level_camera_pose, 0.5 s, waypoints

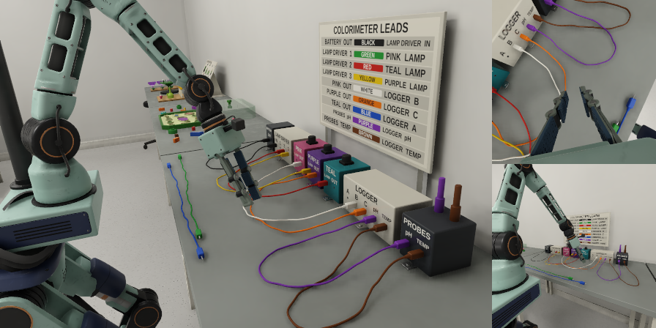R -20 384 858, 37 90 -22, -52 1 -86, 30. Base. Camera 1266, -2 33 94, 100 7 0
R495596465537590478448501414030 B500500500

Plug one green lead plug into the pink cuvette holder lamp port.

R469600465518591462410500456030
